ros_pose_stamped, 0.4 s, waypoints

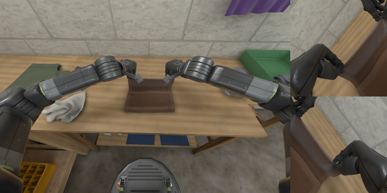R 562 -126 874, 26 0 -97, 90 37 24, 0, tips 15 37 125, 22 53 126, 3 52 126, -13 47 122, -28 49 109. L 564 69 875, 27 0 -96, -89 38 -24, 0, tips 15 -37 125, 21 -51 126, 5 -50 125, -13 -47 121, -27 -49 110. Base. Head 0 46. Camera 143 0 1273, 59 0 -81, 0 -100 0
right_pose: {position: {x: 0.5622, y: -0.1263, z: 0.8744}, orientation: {x: 0.557, y: 0.820, z: 0.073, w: 0.111}}
right_gripper: {position: 0.0000}
right_thumb: {thumb_x: 0.0152, thumb_y: 0.0374, thumb_z: 0.1255}
right_index: {index_x: 0.0223, index_y: 0.0527, index_z: 0.1264}
right_middle: {middle_x: 0.0035, middle_y: 0.0522, middle_z: 0.1259}
right_ring: {ring_x: -0.0125, ring_y: 0.0472, ring_z: 0.1219}
right_little: {little_x: -0.0281, little_y: 0.0488, little_z: 0.1090}
left_pose: {position: {x: 0.5642, y: 0.0688, z: 0.8752}, orientation: {x: -0.553, y: 0.822, z: -0.074, w: 0.112}}
left_gripper: {position: 0.0000}
left_thumb: {thumb_x: 0.0149, thumb_y: -0.0375, thumb_z: 0.1248}
left_index: {index_x: 0.0207, index_y: -0.0510, index_z: 0.1258}
left_middle: {middle_x: 0.0046, middle_y: -0.0504, middle_z: 0.1255}
left_ring: {ring_x: -0.0126, ring_y: -0.0466, ring_z: 0.1215}
left_little: {little_x: -0.0271, little_y: -0.0489, little_z: 0.1095}
base: {forward: 0.0000, left: 0.0000, turn_left: 0.000}
head: {pan: 0.001, tilt: 0.799}

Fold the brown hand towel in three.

right_pose: {position: {x: 0.5462, y: -0.1263, z: 0.8804}, orientation: {x: 0.556, y: 0.817, z: 0.085, w: 0.128}}
right_thumb: {thumb_x: 0.0191, thumb_y: 0.0707, thumb_z: 0.1097}
right_index: {index_x: 0.0189, index_y: 0.0334, index_z: 0.1178}
right_middle: {middle_x: 0.0046, middle_y: 0.0427, middle_z: 0.1209}
right_ring: {ring_x: -0.0125, ring_y: 0.0479, ring_z: 0.1219}
right_little: {little_x: -0.0279, little_y: 0.0491, little_z: 0.1093}
left_pose: {position: {x: 0.5462, y: 0.0687, z: 0.8812}, orientation: {x: -0.552, y: 0.819, z: -0.086, w: 0.129}}
left_thumb: {thumb_x: 0.0188, thumb_y: -0.0687, thumb_z: 0.1103}
left_index: {index_x: 0.0192, index_y: -0.0322, index_z: 0.1175}
left_middle: {middle_x: 0.0045, middle_y: -0.0430, middle_z: 0.1214}
left_ring: {ring_x: -0.0126, ring_y: -0.0465, ring_z: 0.1215}
left_little: {little_x: -0.0275, little_y: -0.0493, little_z: 0.1095}
base: {forward: 0.0000, left: -0.0001, turn_left: 0.000}
head: {pan: -0.002, tilt: 0.798}
